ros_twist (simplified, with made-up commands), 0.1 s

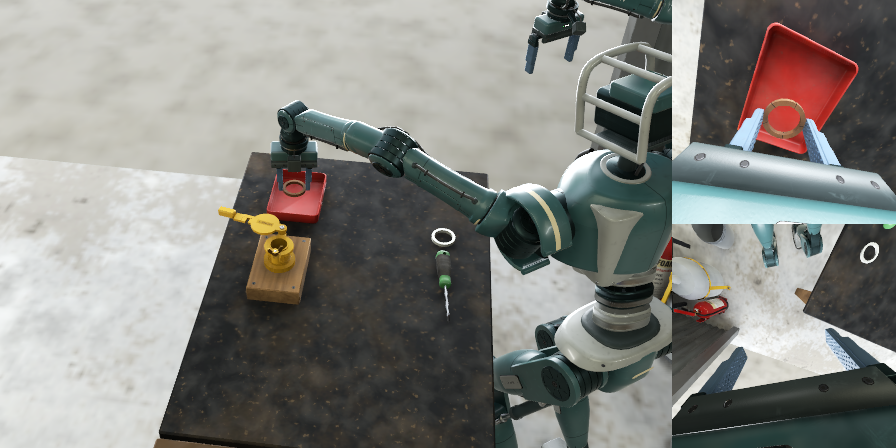R 402 -108 1215, 0 0 -100, 0 100 0, 110. L 583 485 927, 2 0 -100, -44 -90 -1, 56. Base. Camera -790 1152 2204, 64 -37 -68, -48 -88 2

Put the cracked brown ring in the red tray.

right_twist: {linear: {x: 0.000, y: 0.000, z: 0.000}, angular: {x: 0.00, y: 0.00, z: 0.00}}
right_gripper: {position: 0.110}
left_twist: {linear: {x: -0.032, y: 0.012, z: -0.027}, angular: {x: 0.00, y: 0.00, z: 0.00}}
left_gripper: {position: 0.047}
cmd_vel: {linear: {x: 0.000, y: 0.000}, angular: {z: 0.00}}
